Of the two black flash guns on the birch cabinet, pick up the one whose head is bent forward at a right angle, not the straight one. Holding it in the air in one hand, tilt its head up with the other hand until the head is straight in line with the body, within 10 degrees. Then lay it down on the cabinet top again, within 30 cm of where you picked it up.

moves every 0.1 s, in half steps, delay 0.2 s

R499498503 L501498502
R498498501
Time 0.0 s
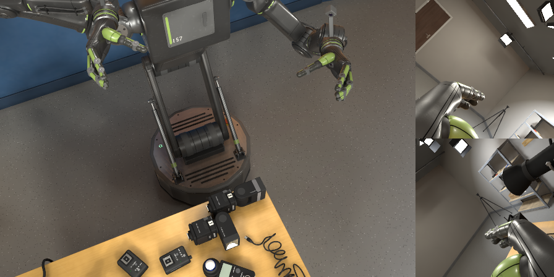C558 R438682412572509431431497428096t515488623i521606624m504606625r487607622l472604602e349687478 L555717423428496431432527568096t515512623i521394624m504394625r487393622l472396602e570786522

R494498496
R486496491502502499500 L498498501
R474494484504504499500 L498498501
R464496475504506499500e484524502
R455498468504506500500e482530503
R448500462506506500500e478540498
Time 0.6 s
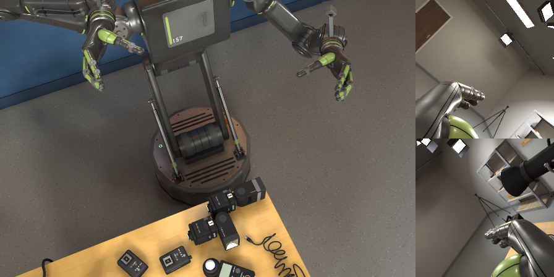C558 R435681410571510430430498429096t515488623i521606624m504606625r487607622l472604602e347690478 L555717423428496431432527568096t515512623i521394624m504394625r487393622l472396602e570786522

R442506456510506498500e478548494
R437514450511504500500e479556491
R437522443513502501500e479564485
R441534439513500501500e486566475
R448546435514498503500e488570470
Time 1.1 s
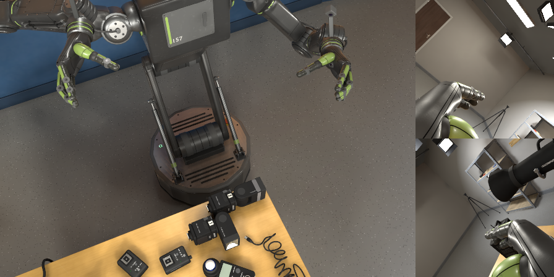C558 R420683399568515428427503432096t515488623i521606624m504606625r487607622l472604602e341702477 L555717423428496431432527569096t515512623i521394624m504394625r487393622l472396602e570786522

R458556433516494507500e494572464
R472570429518488508500e503570458
R492578430517484510500e509568451
R511584431514480514500e518570443
R534588433513476516500e529564437 Le500498500
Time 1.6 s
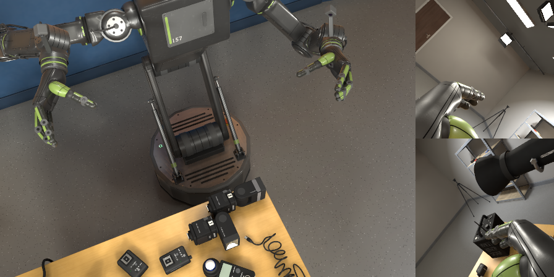C558 R408698380570528435430511429096t515488623i521606624m504606625r487607622l472604602e339721468 L555717423428496431432527568096t515512623i521394624m504394625r487393622l472396602e570786522

R555590437511470522500e534552435
R577584444508466525500e544546431
R591582453504464526500e552540430
R601576462501462530500e557528432
R607570470498462533500e563514432
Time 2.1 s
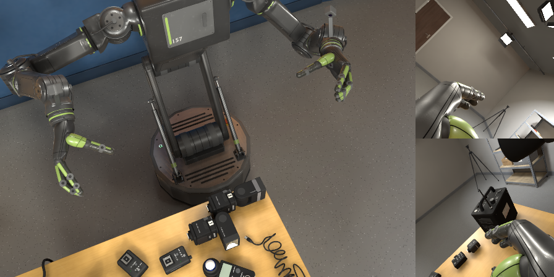C558 R418724363577548458448510415096t515488623i521606624m504606625r487607622l472604602e347737451 L554717423428496431432527568096t515512623i521394624m504394625r487393622l472396602e570786522

R612562479494460535500e567504435
R611556486491460536500e565496442
R602546492489464537500e564488449
R593540495486466536500e563480453
R582532500485468534500e556478463
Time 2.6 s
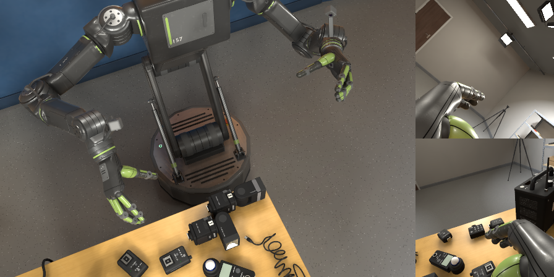C558 R447744355569571485482497402096t515488623i521606624m504606625r487607622l472604602e364740433 L555717423428496431432527568096t515512623i521394624m504394625r487393622l472396602e570786522

R571526500485470532500e554478468
R561520502486474529500e548480474
R550516502487478527500e545480478
R539512500487482522500e536480483
R529508502490486517500e529482486
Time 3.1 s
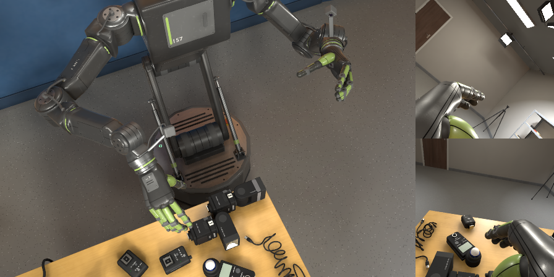C558 R468754355547588493515484402096t515488623i521606624m504606625r487607622l472604602e379735424 L555717423428496431432527568096t515512623i521394624m504394625r487393622l472396602e570786522

R518504502492490512500
R510502503495494509500
hold
R501498502
hold
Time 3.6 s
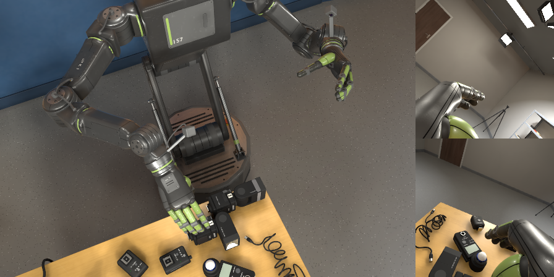C558 R475757354534594490530480407096t515488623i521606624m504606625r487607622l472604602e386731421 L555717423428496431432527568096t515512623i521394624m504394625r487393622l472396602e570786522

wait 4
R497496503
hold
hold
R499496503
hold
R499500503t500501500i500499500m500499500r500499500l500499500
R500506500 L496500500499500498500
R499514498t500502501i500498501m500497500r500497500l500499501 L493500494499502496500
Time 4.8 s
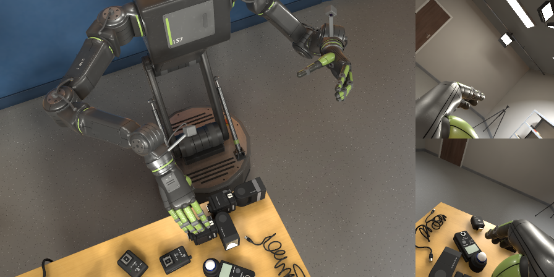C558 R475757354534594490530480407096t515488623i521606624m504606625r487607622l472604602e386731421 L555717423428496431432527568096t515512623i521394624m504394625r487393622l472396602e570786522

R500522494l500497502 L492502490497502497500
R501528491t500504501i500497501m501500500r500496500l500497502 L492502490496502495500
R501528491500502500500t500509502i500495501m500500501 L489504487495504493500
R500526494t500505500i500495500m500495500r500496500l500499501 L488504485494504491500
R500526496t500502500m500496500r500497500l500498501 L487504484494504491500
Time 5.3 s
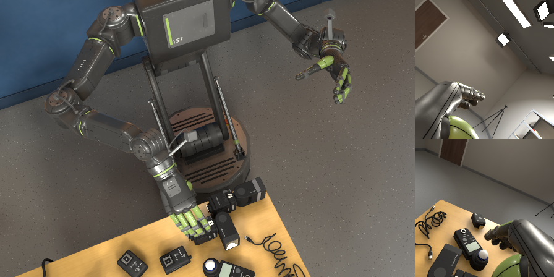C558 R475762353534594490530480407096t515491624i521603625m504604625r488603622l472601604e386733420 L553718421427496432434530569096t515512623i521394624m504394625r487393622l472396602e570787520

R500524496t500502500i500497500m500496500r500495500l500496502 L484504483494504491500r500501500
R500522496t500502500m500496500 L482506481492506490500
R503524497t500504500i500495500m500496500r500495500l500497501 L484506481491506488500
R504526500500502500500m500496500 L484506481493506488500
R503524503t500504500i500496500m500495500r500495500l500497501 L484504483493506488500t500499500i500501500m500501500
